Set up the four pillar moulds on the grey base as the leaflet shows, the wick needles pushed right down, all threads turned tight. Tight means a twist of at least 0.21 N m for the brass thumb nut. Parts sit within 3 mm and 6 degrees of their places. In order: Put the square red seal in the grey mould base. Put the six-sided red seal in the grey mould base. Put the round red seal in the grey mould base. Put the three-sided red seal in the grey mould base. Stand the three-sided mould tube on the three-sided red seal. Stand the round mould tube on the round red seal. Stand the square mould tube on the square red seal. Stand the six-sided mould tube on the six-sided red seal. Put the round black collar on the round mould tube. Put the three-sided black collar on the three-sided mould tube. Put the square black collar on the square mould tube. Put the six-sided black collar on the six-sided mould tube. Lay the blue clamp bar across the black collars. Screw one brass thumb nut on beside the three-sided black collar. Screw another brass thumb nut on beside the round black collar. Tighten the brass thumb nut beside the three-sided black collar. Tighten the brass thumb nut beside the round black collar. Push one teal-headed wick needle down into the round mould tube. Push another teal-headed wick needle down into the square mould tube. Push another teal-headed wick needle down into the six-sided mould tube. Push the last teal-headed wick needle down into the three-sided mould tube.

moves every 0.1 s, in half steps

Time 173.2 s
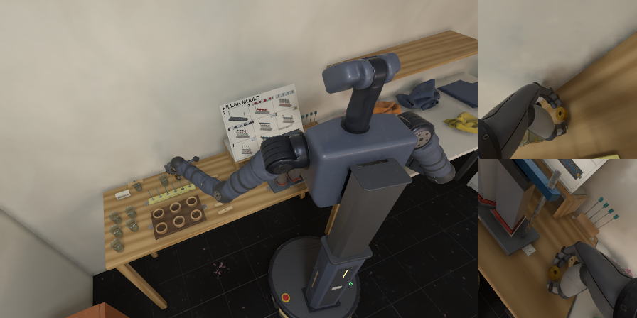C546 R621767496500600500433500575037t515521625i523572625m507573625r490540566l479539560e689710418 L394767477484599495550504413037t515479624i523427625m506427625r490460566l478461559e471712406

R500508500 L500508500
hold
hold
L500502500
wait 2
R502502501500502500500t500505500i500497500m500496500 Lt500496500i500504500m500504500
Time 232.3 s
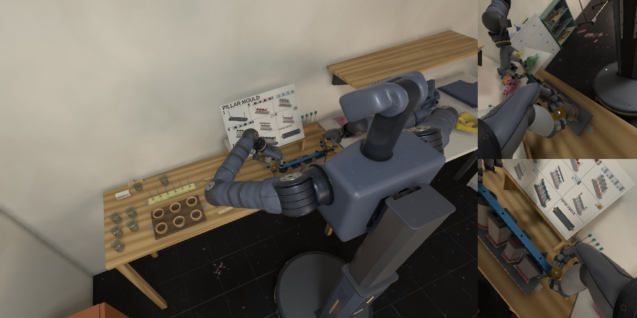C546 R596734483501600500439500579022t514528624i523564625m506566625r490540564l479539558e691670454 L526733455500600500400500504020t516471624i524436625m506435625r490460564l479461557e467690388

R499500502500544500500t502517495i499494498m500492497r500500497l501500497 L502498501500544500500t503472489i498514495r500500497l501500498
R499500502502546501500t503519494i499493498m500490497r500500497l501501498 L502500501500546500500t501472489i498515495m500513495r500500497l501499498
R502500501502548501500t505522493i499492498m499489496l501501498e471522517 L501500498500548500500t498474490m500511495r500500497l501499498
R502500501500548500500t506525491i499491497m499487495r500500497l500500498 L499498497499548502500t496475491i499514495m500510496r500500497l500500498
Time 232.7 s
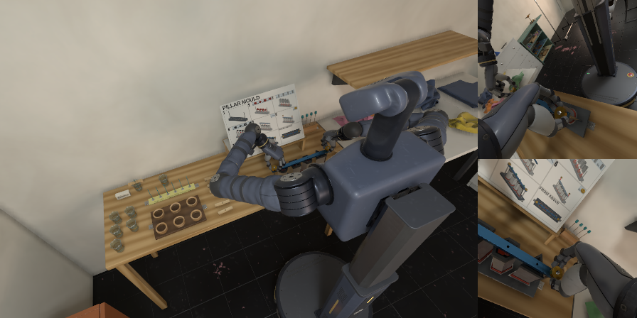C546 R596734483499600500469500595021t513529624i524562624m506566625r490540561l479540555e686675456 L526733455500600500407500537019t522470624i523435625m506437624r491460560l479460555e471688396

R501500503501546498500t507527490i498490497m499485494l500500498 L499498497499548502500t493477492i499513496m500508497l500500498
R501500503501546498500t507528490r500501497l500500498 L500500500500548500500t492479493i498511497r500499497l500500498
R502500501500548500500t507527490l500501498 L502500501500548500500t491481493i498510497l500500498
R502500501498544499500t507525491i498491497r500501498l500501498 L501500503500544500500t489482493i499509497l500499498e520484535
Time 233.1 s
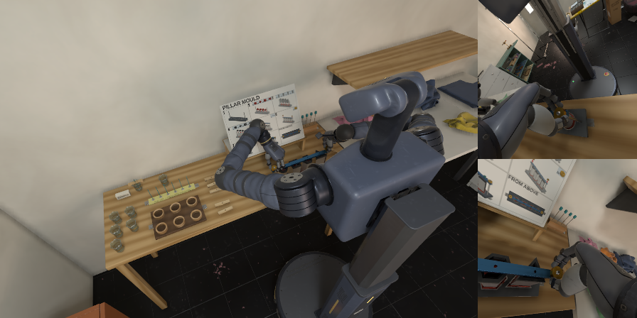C546 R596734484500600500503500600020t513530624i524562624m506566625r490541558l479541553e678682460 L526733455500600500425500566018t523469624i523436625m505436625r491459557l479460552e476687403

R502500501498528499500t507523492i498492497m499486494 L501500503499528502500t487483494m501508497r499499499
Rt507522493m499486495r499501499l500501499 Lt486484494
Rt507521493i499494498m499487495l500501499 L502498501500502500500t485484494r499499499l500499499
hold
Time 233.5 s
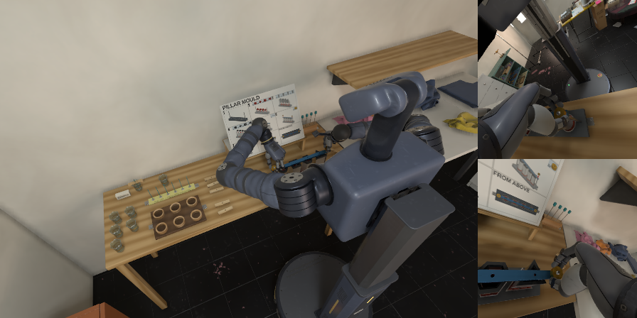C546 R595734484500600500511500599020t514529624i524562624m506566625r490542557l478542551e674684461 L526733455500600500431500572018t523469624i524436625m506436625r490458556l478458551e478685406

Rt505515495i499495498m500490496r500501499 Lt495489497i499506499m500506498
Rt501505499i499498500m500496499r501500500 Lt496496499i500502499m500502499
R503500499500502500500t500499500i500501500m500501500 L502500501t500501500i500499500m500499500r500500501l500501501
R503500499t500498500i500502500m500502500r500499501l500500501 Lt499502500i500498500m500498500
Rt500497500i500503500m500503500 Lt498503500i500497500m500496500
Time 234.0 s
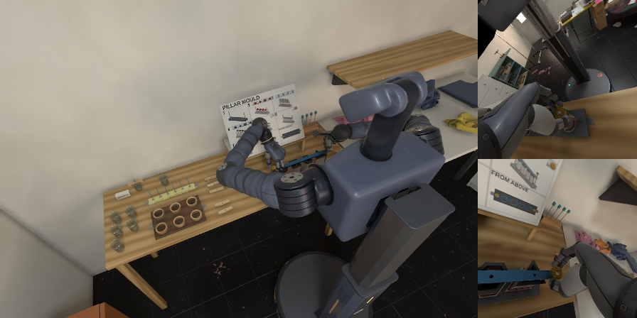C546 R596734484500600500512500599025t513527624i524564625m506568625r490541557l478542551e674684461 L526733455500600500431500572022t525471624i524434625m505434625r490458557l478459552e478685406

R503500499500498500500t500497500i500504500m500504500 Lt498503500i500497500
R500500500500490500500t500497500m500503500 Lt498503500m500497500
R500500500500450500500t500497500m500501500l501499500 Lm500499500
R501500498498408499500t501498500i500502500r500500503l500500501e575438476 Lt499501500r500501501
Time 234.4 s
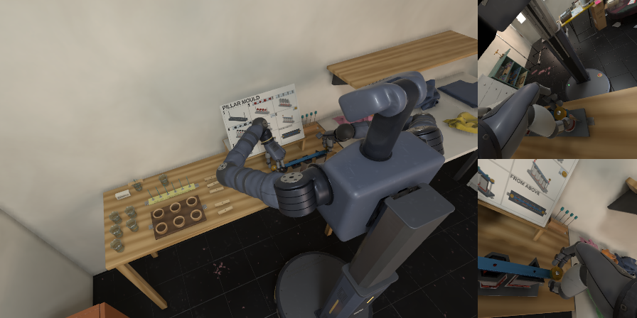C546 R596734484501600500487500599031t513523624i524568625m506571625r490541557l478541552e678682459 L526734455500600500431500572028t523474624i525432625m505431625r490458557l478459552e478685406

R502500496500392500500i500502500r500499504l501498503 Lt496501500r500502503l501502503
R502498496499394502500t501500500l500499503 Lt494502500i499499500m501500500r500501506
R501498498501428503500i500502501r500499506l501498505 Lt494502500l501501505
R499496502501470503500 L497500501m501499500r500500504
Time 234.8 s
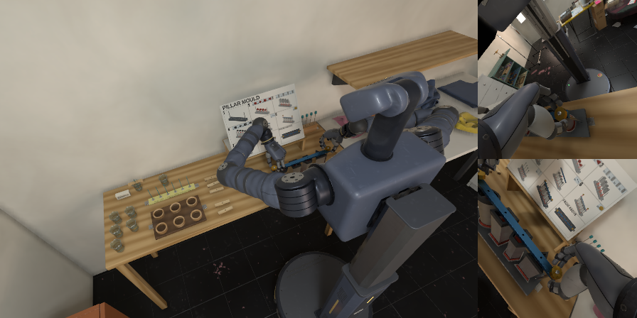C546 R596734483501600500432500573033t514523624i524570625m506571625r490540563l478540557e691670454 L526733455500600500431500572030t517476624i524431625m506431625r490460563l479461556e478685406

Rr500501503l501499504 Ll500500503
Rt501500500r500500502l500500502 Lt499500500r500500502
Rr500500501 Lr500500502l500500502
hold
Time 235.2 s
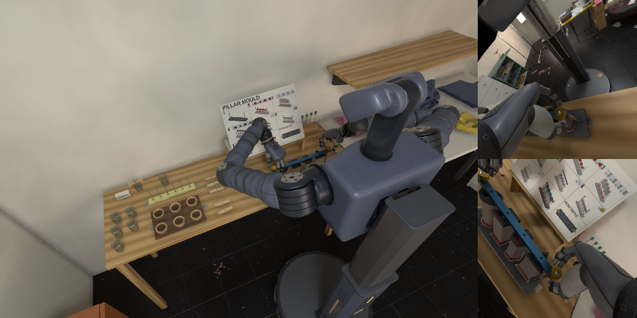C546 R596734483500600500431500572033t515523624i524571626m506571625r490540566l479539559e692669454 L526733455500600500431500572031t516476624i524431625m507430625r490460565l478461559e478685406

Rt500501501i500496500m500497500
Rt500504501i500494500m500495500
R500500500500502500500t500504500i500494500m500495500
Rt500506500i500495500m500495500
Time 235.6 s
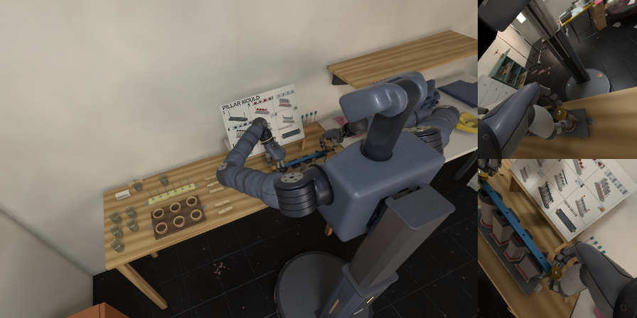C546 R596734483500600500432500573025t515526625i524565626m506567625r490540566l479539559e692669454 L526733455500600500431500572031t516476624i524431625m507430625r490460566l478461559e478685406

R500500500500498500500t500504499i499498499m500499499
Rt501515496i499493498m500494498r500501498l500500499
R500500500500502500500t502526491i498488496m500489495r500500497l501500497
R500498500502516501500t503527490i498487496m499488495
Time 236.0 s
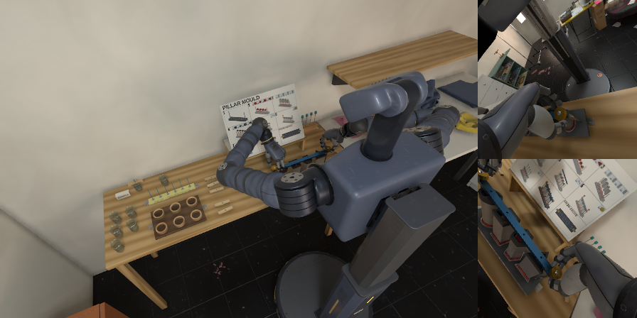C546 R596734483500600500432500574021t515529624i524563625m506566625r490540564l479539558e692669454 L526733455500600500431500572031t516476624i524431625m507430625r490460566l478461559e478685406

R497498501502534501500i498487496m499487495r500500497
R499498502500544500500t502524492i498488496m499488495r500500497l501500498
R501498503500546500500t502522493i498490497l501500498
R501498503500548500500i498491497r500500497l500500498e471522517
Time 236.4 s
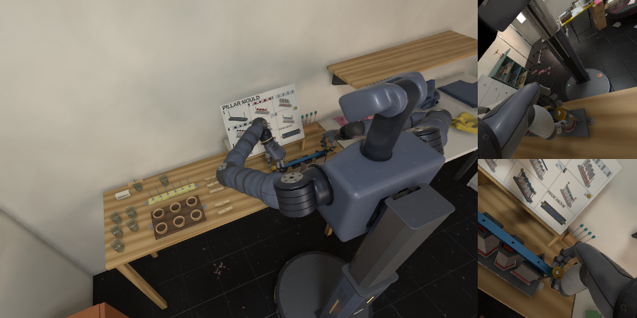C546 R596734483500600500459500591020t512529624i524561625m506566625r490540561l480539555e688674455 L526733455500600500431500572031t516476624i524431625m507430625r490460566l478461559e478685406

R503498504501548498500t506520494i499493498m500488496l500500498
R504498505501548498500t507518494i499494498m500490496r500500497l500500498
R505498503501548498500t508517495i499496498r500501497l500501498
R505500503501548498500t509516496i498496499
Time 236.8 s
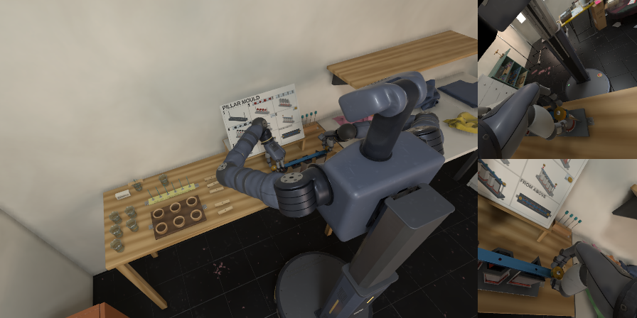C546 R595734483500600500492500600020t511529624i524561625m507568625r491540558l479540552e680680459 L526733455500600500431500572031t516476624i524431625m507430625r490460566l478461559e478685406

R505500503501548498500m499488496l500501499
R505498503498534499500r499501499l500501499e471512512
Rt509517495i499494498m499490496
hold
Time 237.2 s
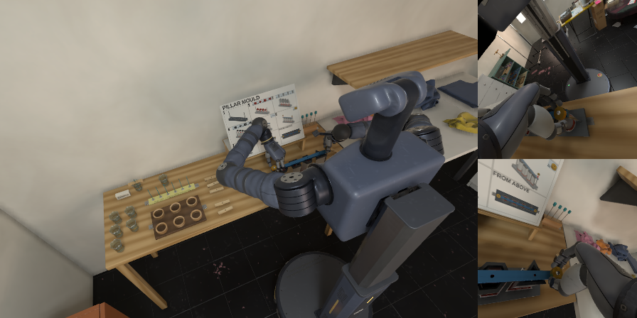C546 R595734484500600500511500599019t516529624i524561625m507566625r490541556l478541551e674683461 L526733455500600500431500572031t516476624i524431625m507430625r490460566l478461559e478685406

R504500497501500498500t504514496i499496498r500502499l500501499
Rt503514496
hold
R504500500t502512497i499496499m499491497
Rt501505499i500498500m500496499
R504500500500502500500t500499500i500501500m500501500
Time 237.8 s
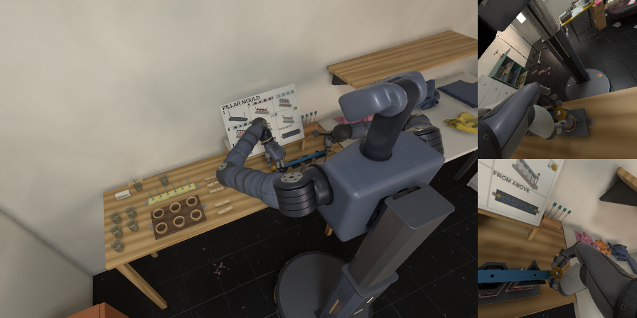C546 R595734484500600500511500599020t516529624i524561625m506567625r490543556l478542551e674683461 L526733455500600500431500572031t516476624i524431625m507430625r490460566l478461559e478685406

Rt500498500i500502500m500502500
R503502499498500499500t500498500i500503500m500503500
Rt500497500i500504500m500504500
R501500498500496500500t500496500i500507500m500503500r500500503l500499501
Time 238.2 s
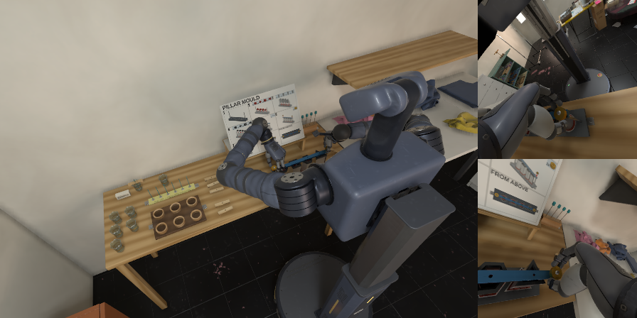C546 R596734484500600500512500599026t516526624i524565625m506570626r490543556l478542551e674683461 L526733455500600500431500572031t516476624i524431625m507430625r490460566l478461559e478685406

R501500498500460500500t499496500i499507500m500501500r500498505l501498505
R501500498500414500500t499498500i499504500r500496505l500498504
R504500497500392500500r500498505l501498506
R504500497500388500500r500500504
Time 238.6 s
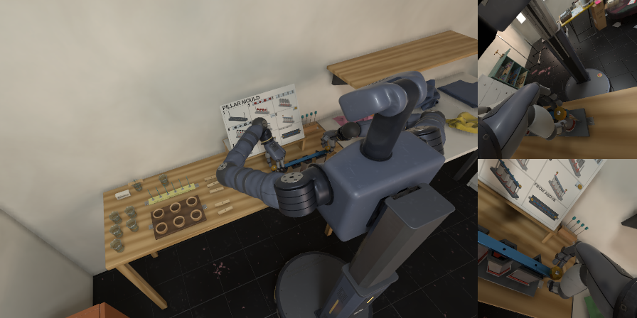C546 R596734483501600500461501592033t515523624i523571625m506571626r490540561l478540555e686675456 L526733455500600500431500572031t516476624i524431625m507430625r490460566l478461559e478685406

R503498499499398502500r500501503l501500504e549434480
R500496500499414502500r500500502l500500502
R499498502499424502500r500500502
R499500502499428502500l500500501
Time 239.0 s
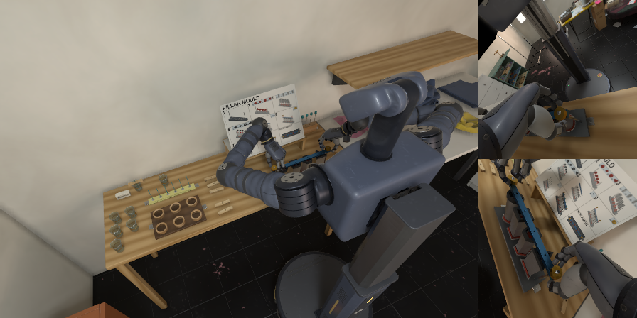C546 R597734483502600500412502548033t515523624i523571625m506571625r490541565l478539559e693665454 L526733455500600500431500572031t516476624i524431625m507430625r490460566l478461559e478685406

R501498503499430502500r500500501
R501498498499430502500i501499500
R500500496499430502500
R498498490497428501500i502496500
